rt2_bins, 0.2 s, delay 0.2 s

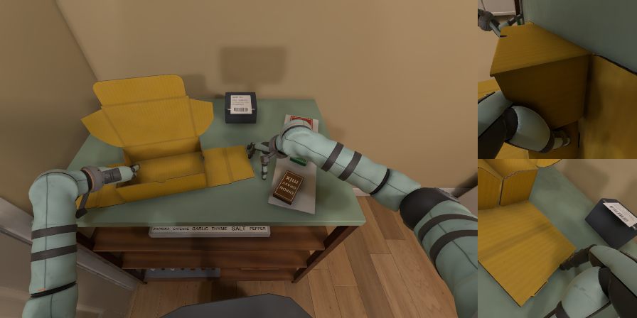R 527 -127 12, -14 20 -97, 95 29 -7, 81, tips 13 -10 103, 13 89 104, 3 122 91. L 544 263 24, 74 11 -66, -15 99 0, 0, tips 10 -34 105, 18 -45 106, 3 -45 105. Base. Camera 118 -14 536, 64 -9 -76, -12 -99 1

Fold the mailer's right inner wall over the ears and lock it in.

0 128 130 130 142 133 127 1 128 128 128 126 128 128 128 129 127 128 128 128 128 128 128 255 128 128 128 128 128 128 128 128 128 128 128 128
